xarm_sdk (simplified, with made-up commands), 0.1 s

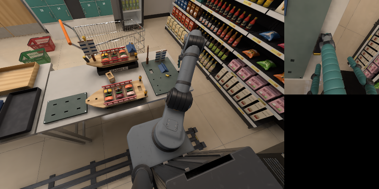R 562 -443 47, -4 -21 -98, 92 -40 5, 95. Base. Camera 6 148 727, 50 -16 -85, -30 -95 0
arm.set_servo_cartesian([561.5, -443.3, 46.9, 176.9, 12.1, 65.8])
arm.set_gripper_position(634)
base.move(0.0, 0.0, 0.0)

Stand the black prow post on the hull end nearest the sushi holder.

arm.set_servo_cartesian([562.2, -442.4, 41.3, 176.8, 12.4, 66.4])
